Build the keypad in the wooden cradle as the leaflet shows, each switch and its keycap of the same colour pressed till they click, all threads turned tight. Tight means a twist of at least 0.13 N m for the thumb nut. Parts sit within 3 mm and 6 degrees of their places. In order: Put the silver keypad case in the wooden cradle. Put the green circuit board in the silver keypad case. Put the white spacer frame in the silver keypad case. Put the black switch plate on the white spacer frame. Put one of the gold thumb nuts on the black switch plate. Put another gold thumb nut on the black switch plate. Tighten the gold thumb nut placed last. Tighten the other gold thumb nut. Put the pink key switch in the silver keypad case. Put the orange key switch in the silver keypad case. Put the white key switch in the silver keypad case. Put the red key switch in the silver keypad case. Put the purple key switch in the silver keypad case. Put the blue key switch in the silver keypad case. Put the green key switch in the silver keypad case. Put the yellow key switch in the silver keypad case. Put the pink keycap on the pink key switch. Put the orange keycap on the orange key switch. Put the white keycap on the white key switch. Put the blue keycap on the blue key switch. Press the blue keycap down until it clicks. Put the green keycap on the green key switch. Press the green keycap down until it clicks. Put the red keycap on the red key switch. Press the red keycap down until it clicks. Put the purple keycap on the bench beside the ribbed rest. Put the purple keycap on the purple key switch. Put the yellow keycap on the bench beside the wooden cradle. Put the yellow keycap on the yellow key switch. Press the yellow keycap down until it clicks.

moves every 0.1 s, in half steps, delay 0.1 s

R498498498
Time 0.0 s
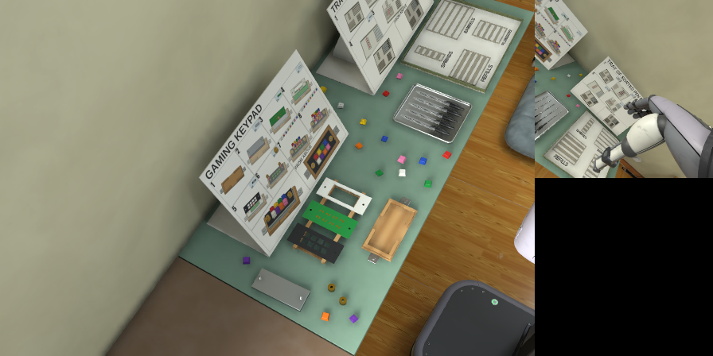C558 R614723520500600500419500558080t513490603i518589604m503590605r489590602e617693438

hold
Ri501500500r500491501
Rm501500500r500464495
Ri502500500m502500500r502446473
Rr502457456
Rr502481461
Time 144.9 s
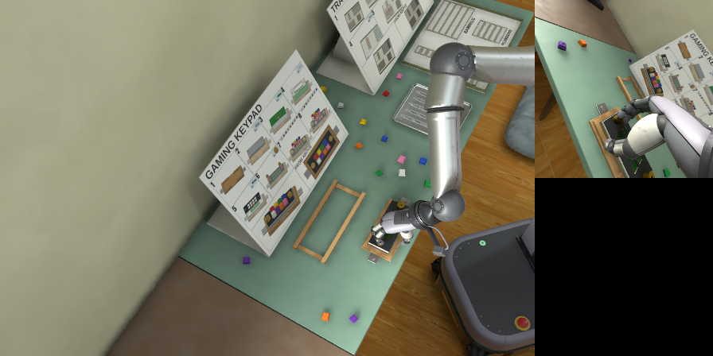C558 R542813396498600499405499531037t512513604i519562604m505564604r492534555e574733455

R484514477500636498500i500506501
R483514481498622498500i501506501m501503502
R488502490498584498500i501506501
R494492497498536498500i501506501
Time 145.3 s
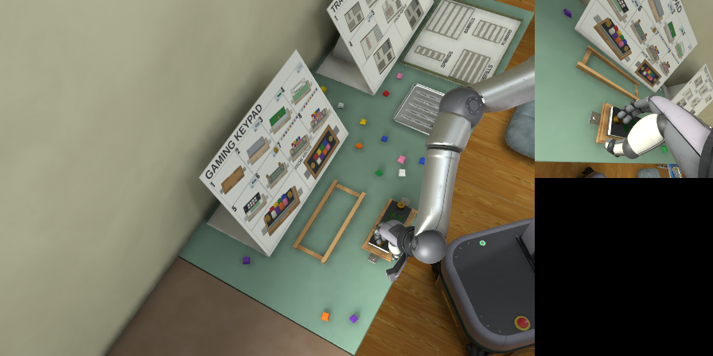C558 R539813392499600501466499594039t512513604i519564605m505566605r492534555e579747432

R505490505498474498500m501501502
R517492509498424500500i500499500
R524494516498388500500i500497499m500499499e472434593
R527496521500368500500
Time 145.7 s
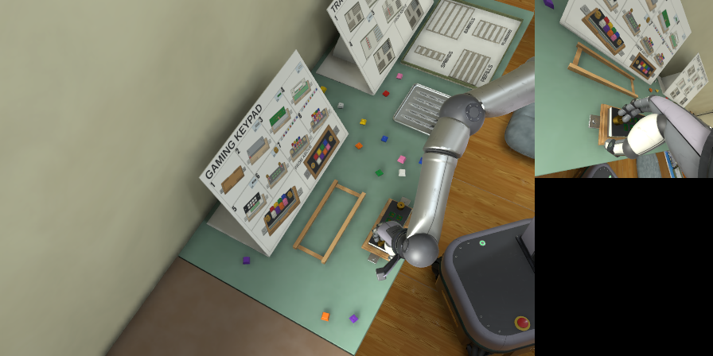C558 R539812393500600500449500586042t512513604i520568606m506567607r492534555e576740440

R522498524500358500500i500498500
R520498528500356500500
R513500531500354498500
R507500532500354498500
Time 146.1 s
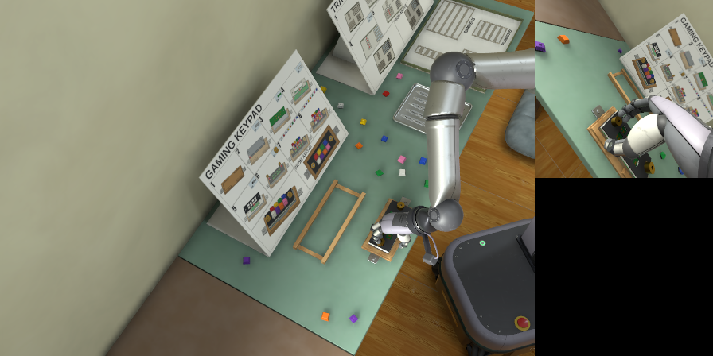C558 R542812397499600500402499518040t512513604i520566605m505566605r492534555e574731462

R499500528500360498500
R494500525500370498500
R490504521500388500500e521462534
R490512512498426502500e515462496
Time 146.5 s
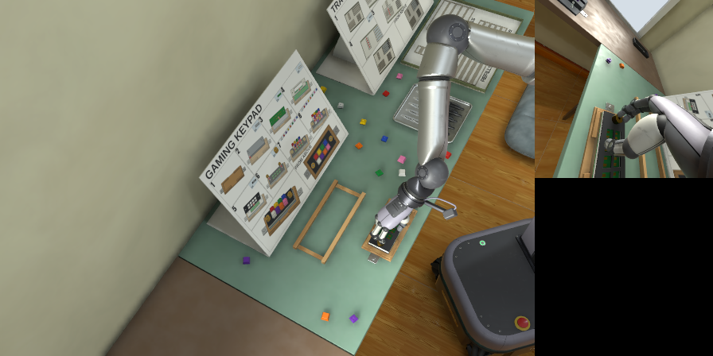C558 R542812402501600501421501439040t512513604i520565606m505566605r492534555e576727478

R495520505498474502500
R505520495500532500500
R512518488500578498500i500501500
R514516480500610498500
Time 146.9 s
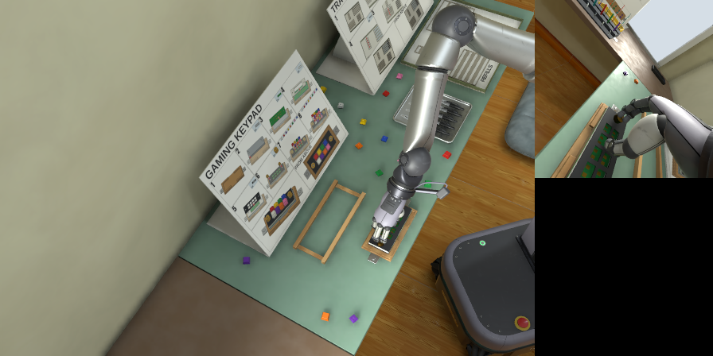C558 R542813403499600500428499430039t512513604i520565605m505566605r492534555e576727477

R511516471500630498500
R508516467500642498500i500502500
R502516466500648498500
R496516467501650496500i500505501e501556366
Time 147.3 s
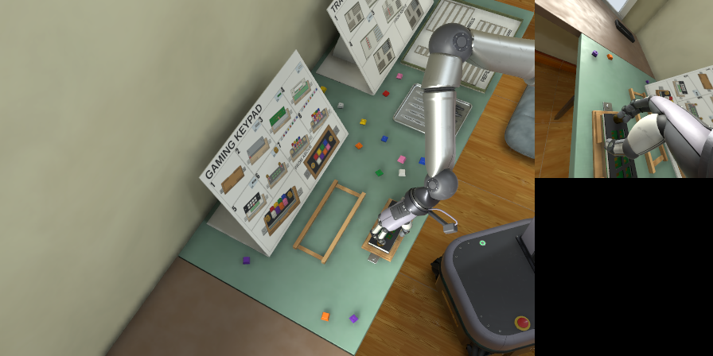C558 R543813399499600499401499489038t512513604i520562605m505565604r492534555e574729465

R489514468501650496500i500506501m500502502
R487514471501644496500i500507501m500503502
R482514477501636496500i501508501
R483512481498620498500i501508501m500504502
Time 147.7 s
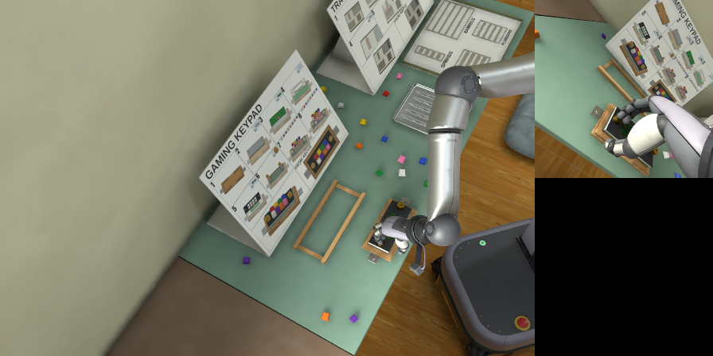C558 R540813393499600500437499577037t512513604i519563605m505564604r492534555e576741439

R488500490498580498500i501508501
R494490499498530498500m500503502
R507490507498468498500i501505501
R518492511498420500500i500498500m501502501
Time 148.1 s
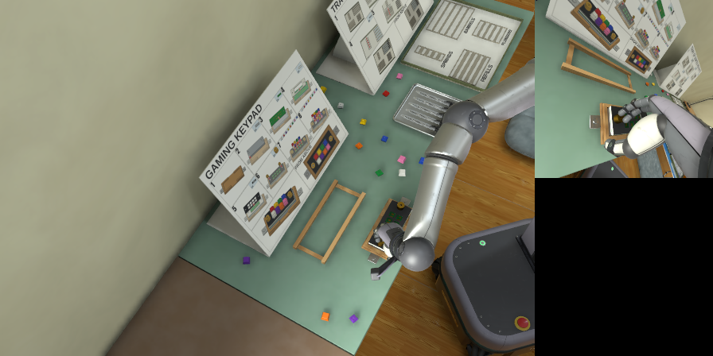C558 R538813392500600500473500596043t512513604i520571606m505567606r492534555e578746433

R526494517500386500500i500495499m500499499
R525496521500368500500i500495499m500498499
R522498524500358500500
R518500527500354498500
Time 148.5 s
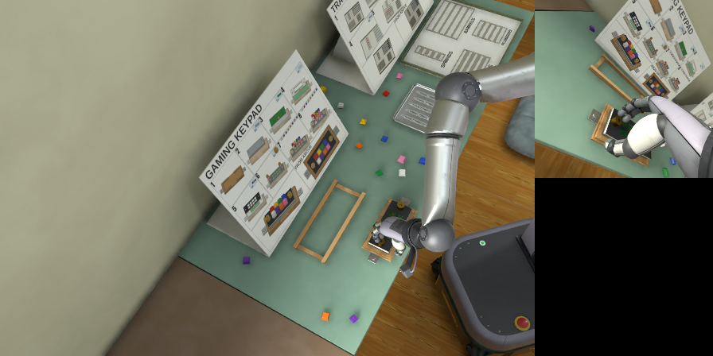C558 R541812395499600500418499557040t512513604i520566605m505566606r492534555e575733450

R513500531500354498500
R507500532500354498500e503486638
R499500528500362500500
R494502525498374498500e514488584
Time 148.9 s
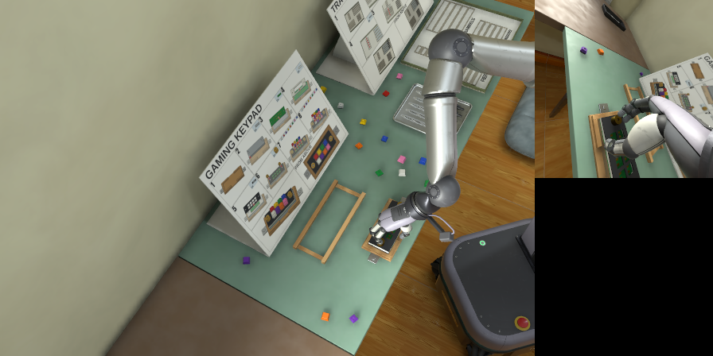C558 R542812399500600500402500482040t512513604i520566605m505566606r492534555e574729468

R491500519498392500500e522456524
R490498510498430500500
R491494503498466502500
hold
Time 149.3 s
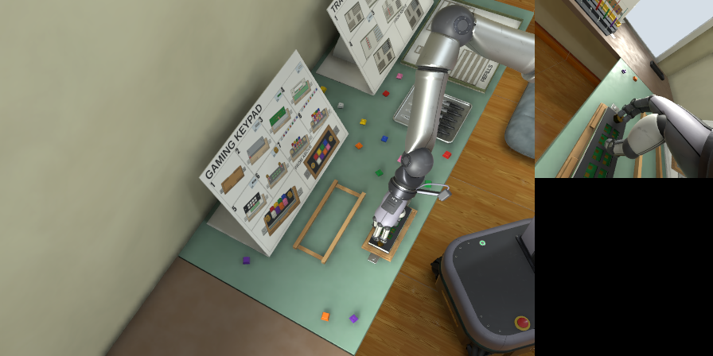C558 R541812403500600500436500423040t512513604i520566605m505566606r492534555e578722476

hold
hold
R502512500
R504524501500508500500
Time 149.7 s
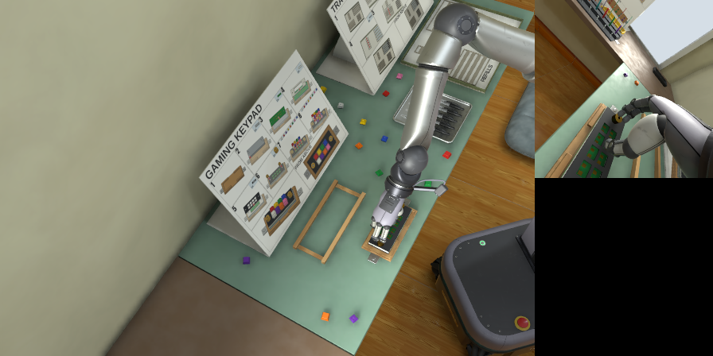C558 R541812404500600500438500422040t512513604i520566605m505566606r492534555e578723476

R509524495502538500500
R516518491502574498500
R517516483502606498500
R515516474500628498500e482530416
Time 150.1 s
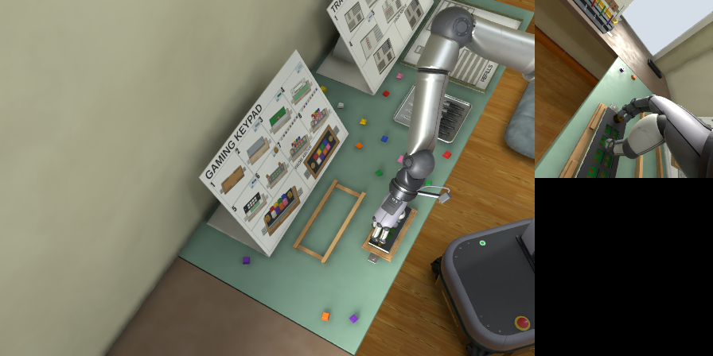C558 R542813402500600499419499441040t512513604i520566605m505566605r492534555e576727475

R509516469500640498500i499499501e485532384
R504516466500646498500m500500501e492540369
R498516467501648496500i499502501
R491516468501648496500
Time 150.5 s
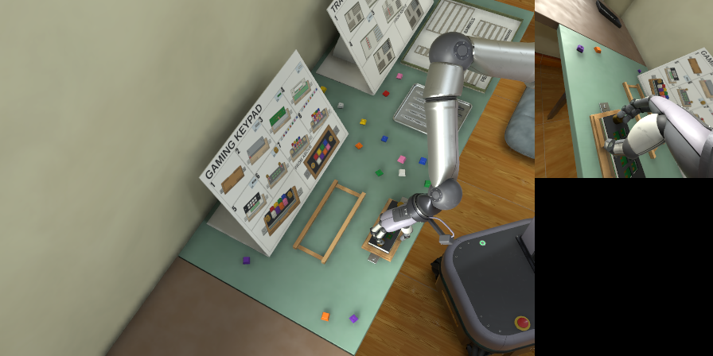C558 R542813397498600499402499521038t512513604i520563605m505564605r492534555e574733455

R487516471501644496500i500504501
R482516477501636496500i500505501m501502502
R481514481499622496500m501502502
R486502489499582496500i500506500
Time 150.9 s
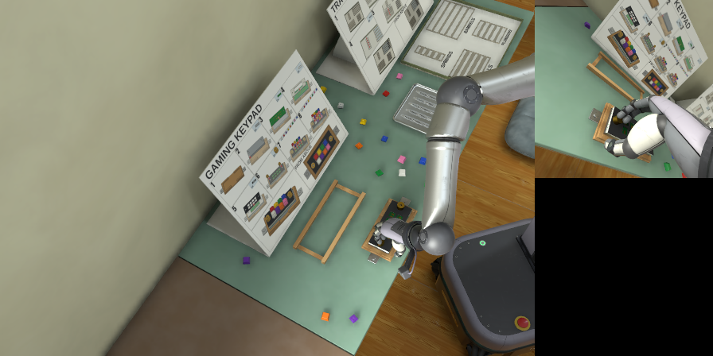C558 R540813393498600501452499588038t512513604i519563605m505565605r492534555e578745435

R494492497498534498500i500506500m501502501
R505490505498472498500i500503500m501501501
R515492509498422500500i501498500
R522494516498386500500m500499499
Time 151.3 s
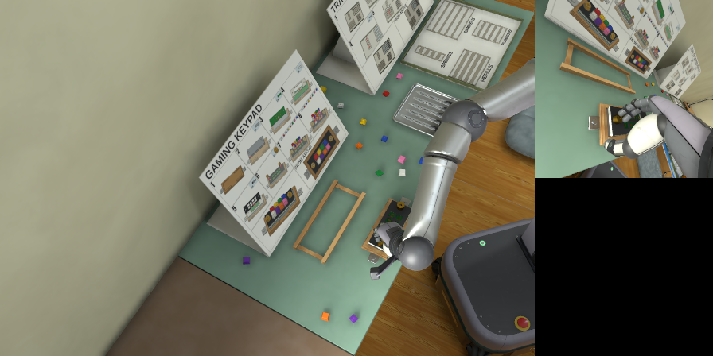C558 R538813392500600501464499593042t512513604i519569605m506567606r492534555e577743436

R525496521498368500500
R522498526500360500500i500499500
R519500530500356498500
R513500531500354498500
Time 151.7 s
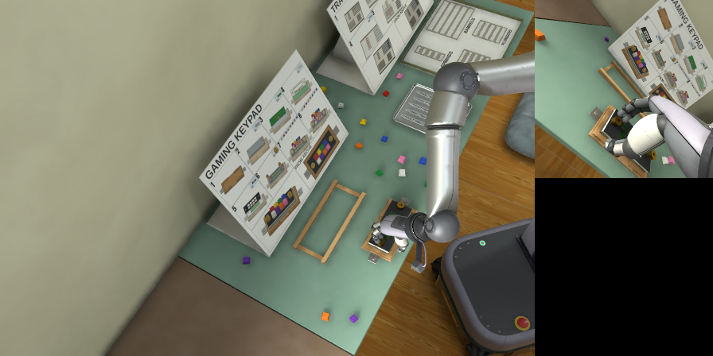C558 R541812396499600500408499540040t512513604i520566605m506566605r492534555e574731455

R507498530500354498500e502482642
R499498528500362500500
R494500525500372500500
R490504521500388500500e522458528
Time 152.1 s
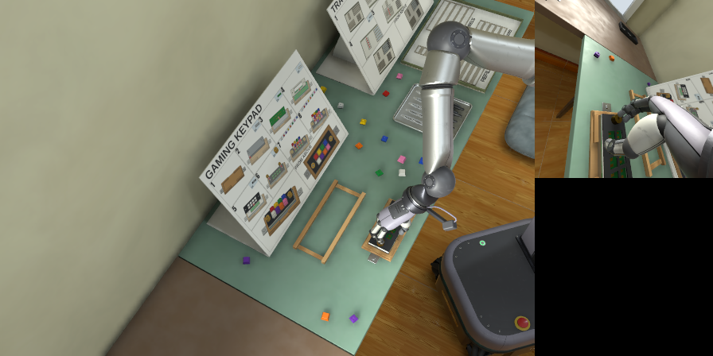C558 R542812401500600501411501455040t512513604i520566605m506566605r492534555e575728477

R490512512498424500500e518456489
R493518505498470502500e505484485
R505518495500530500500
R512518488500580498500
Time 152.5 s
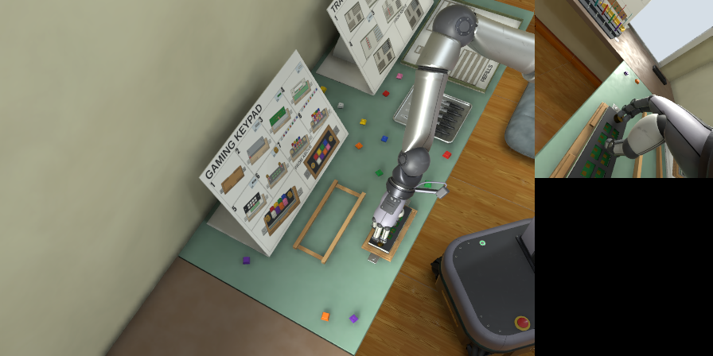C558 R541813403499600500436499423039t512513604i520565605m506565605r492534555e577724477

R514516478500616498500
R511516471500636498500
R506516466500646498500m499499501e486532378
R502516466502650498500i499504501e495542365
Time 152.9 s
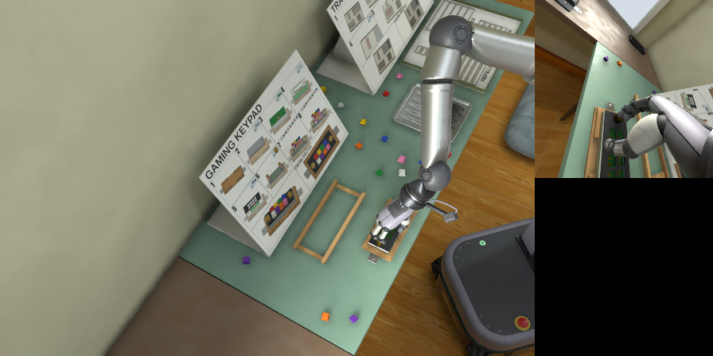C558 R543814400499600499402499480038t512513604i520562605m506566605r492534555e574729465

R496516467502650498500
R491516468501650496500i500507501
R486514473499644496500i501509501
R482514477499636496500i501510501
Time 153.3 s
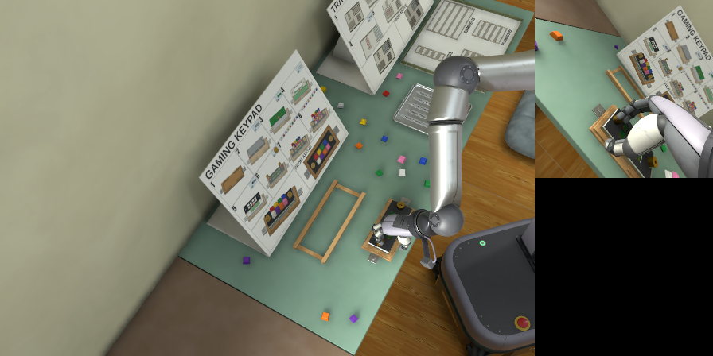C558 R541814395498600500417499555037t512513604i519560605m505565605r492534555e575735447

R483512483498616498500i501510501m500500502
R489500492498576498500i501510501
R498490498498524498500i501508500m500498501
R510490504498462498500i501500500
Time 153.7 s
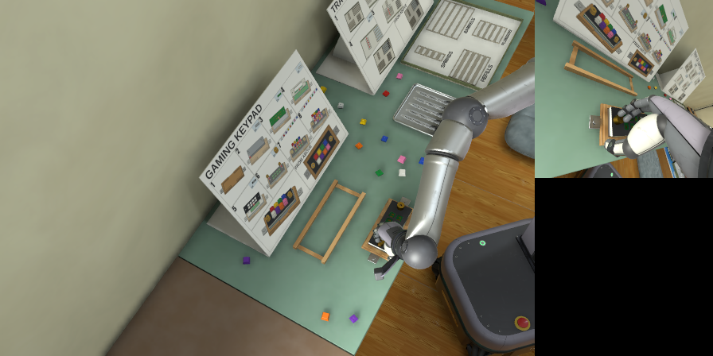C558 R538813392499600501472499596042t512513604i520569606m505568606r492534555e579747432

R519492509500416500500i500495500m500498500
R526494517500382500500m501500499
R527498523500366500500
R522498526500358498500
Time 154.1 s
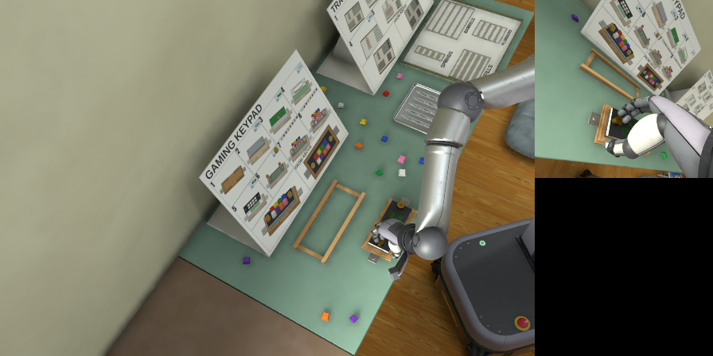C558 R540812393499600500438499578040t512513604i520567606m505565606r492534555e576739441

R517500529500356498500
R511500530500354498500
R505500531500356498500e503486638
R499500528500362498500
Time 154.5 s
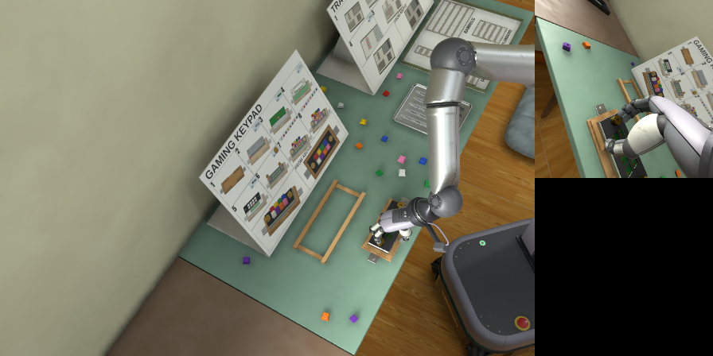C558 R542812399500600500400500491040t512513604i520566606m506566605r492534555e575728468

R494502525498372498500
R489500516498394500500e519464530
R488496508498434502500e514464498
Re510474491
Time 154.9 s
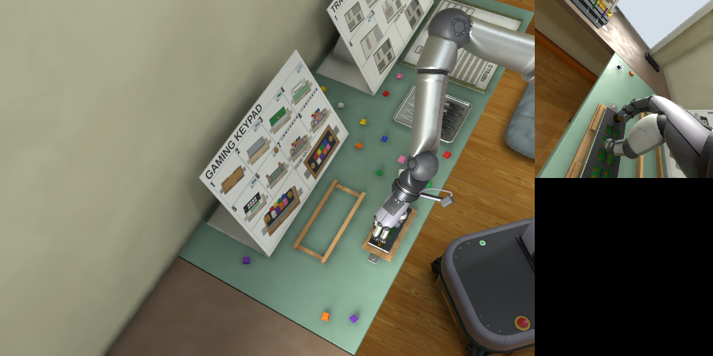C558 R541813403501600501432501426040t512513604i520566606m506566605r492534555e577724477

hold
hold
hold
R502506498
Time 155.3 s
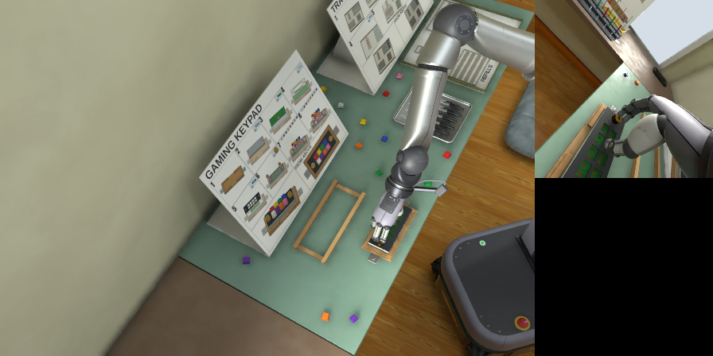C558 R541812404500600500438500422040t512513604i520566606m506566605r492534555e578723477

R504514499
R504520501
R504520503
R503522505i500499499
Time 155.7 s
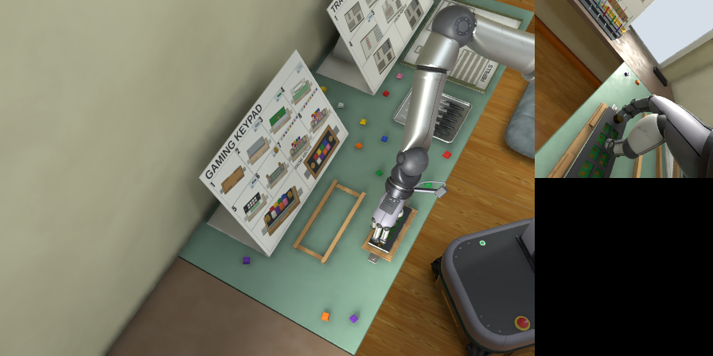C558 R541813403500600499437499422040t512513604i520566606m506566605r492534555e577725478

R503526505m499500500
hold
Ri500498501
hold
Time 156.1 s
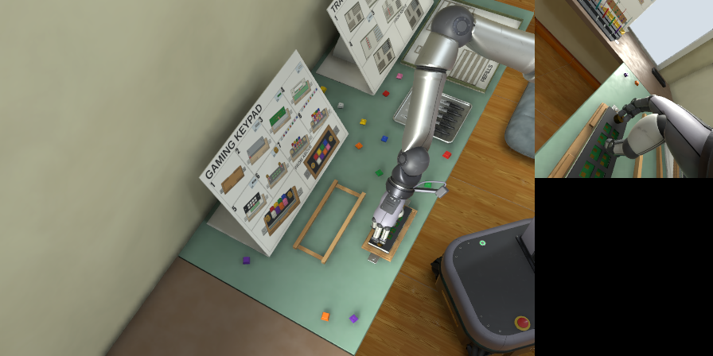C558 R541814403498600498438497422040t512513604i520566604m505566604r492534555e577726478

Rm500500502
hold
R501526504
R503536509
R504548511505504495500
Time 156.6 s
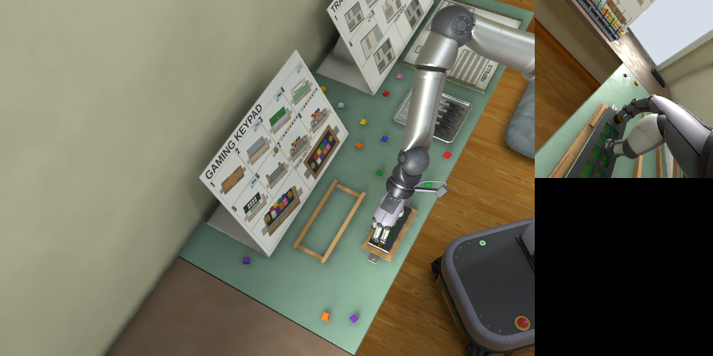C558 R541814403498600498438497422040t512513604i520566605m505565605r492534555e577726479

R509550510505518495500i500498501
R511550506507534493500m499500502
R512548502508544491500
R513548498510548490500
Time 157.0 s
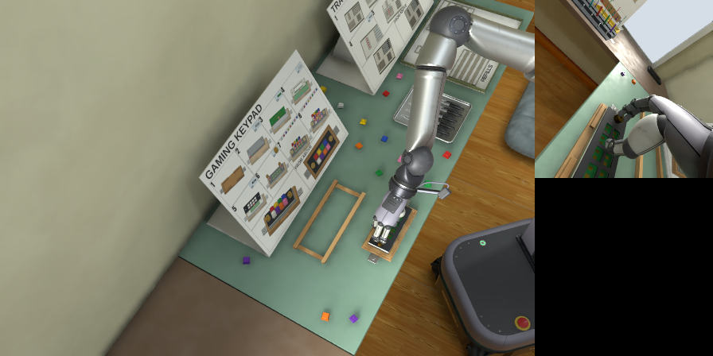C558 R542814403496600495429494430041t512513604i520567605m505567605r492534555e575731482

R513548498510550490500i500497501
R513548496510550490500m499497502
R513548496508550489500e485526455
R513548496508550487500e486528453
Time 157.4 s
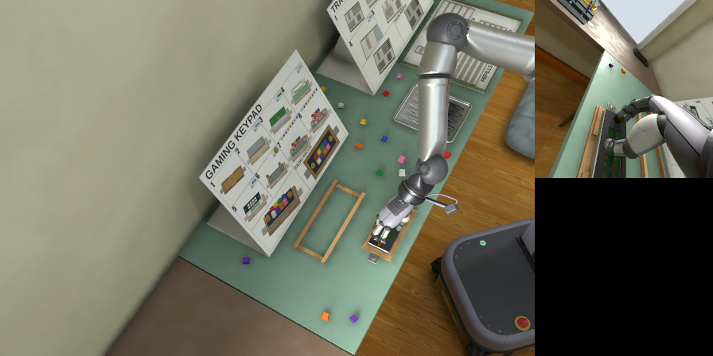C558 R543814401495600496412493453040t512513604i520564606m505568605r492534555e574733477

R511548494506550487500m500496501
R511548494507552485500m500495501
R511548494507550485500i501500500
R512548492507550485500i500501500m499494501
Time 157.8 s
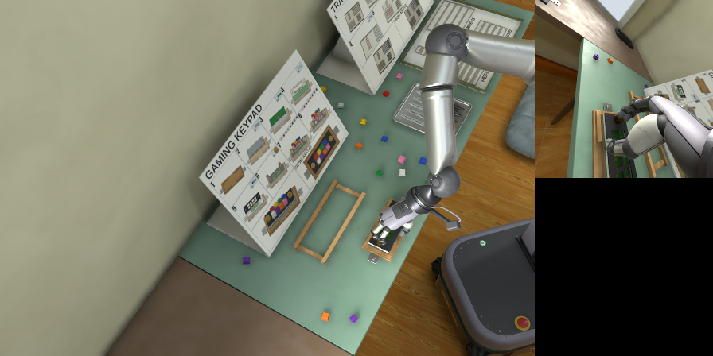C558 R543814400494600497403493477040t512513604i520564606m505568605r492534555e573734472

R510548491504550487500
R510548491504548487500m499493502
R509548495502534486500i500502501m499492502
Ri500503501m499491502
